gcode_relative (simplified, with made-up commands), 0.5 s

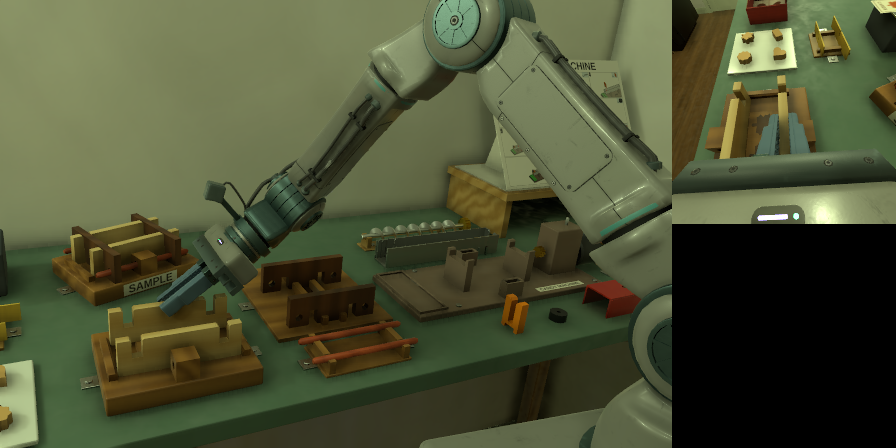R 507 436 943, -10 80 -60, 99 12 0, 11. Base. Camera -288 500 1377, 87 -33 -36, -32 -94 8

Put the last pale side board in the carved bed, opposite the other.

G91 G1 X-0.2 Y0.5 Z-4.6 A-0.2 B-0.1 C0.0 S42.1
